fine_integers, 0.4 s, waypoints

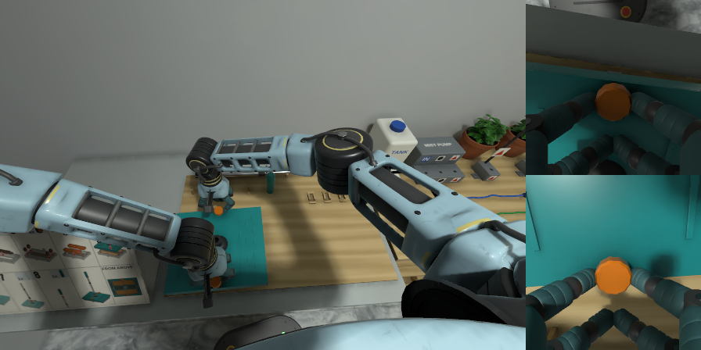R 498 22 86, 0 0 -100, 24 97 0, 23, tips 18 -19 131, 19 20 131, -19 6 127, -19 -6 128. L 299 61 85, 0 0 -100, 5 100 0, 22, tips 19 19 130, 19 -19 131, -19 -5 126, -19 6 126. Base. Camera 127 -19 685, 59 -16 -79, -26 -97 0
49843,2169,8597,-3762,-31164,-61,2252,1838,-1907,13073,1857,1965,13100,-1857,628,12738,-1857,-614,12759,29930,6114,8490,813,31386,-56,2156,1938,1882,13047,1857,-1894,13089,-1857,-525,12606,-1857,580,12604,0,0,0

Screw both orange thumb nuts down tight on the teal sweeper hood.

49686,3326,8589,6049,-30813,-34,3658,1828,-2628,13051,1857,2754,13030,-1857,2031,12911,-1857,-2081,12919,29622,7237,8625,-9034,30065,-48,3540,1883,2675,13082,1857,-2615,13115,-1857,-1864,12896,-1857,1839,12893,4,12,-4
